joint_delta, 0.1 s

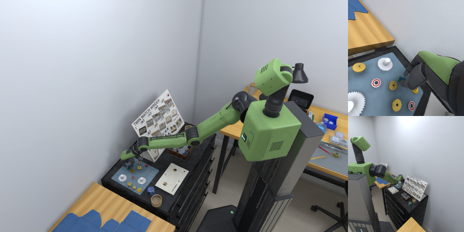R joints 37 12 51 -52 16, 675 -303 918, 0 0 -100, 94 -34 0, 7, tips 15 31 124, 15 62 126, 6 44 74, -10 41 66. Torso joints 856. Base. Camera 647 679 2147, -19 -73 -66, -97 24 2

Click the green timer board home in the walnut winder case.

R505498467528499501t500500500i500500500m500500500r500500500 B500500500
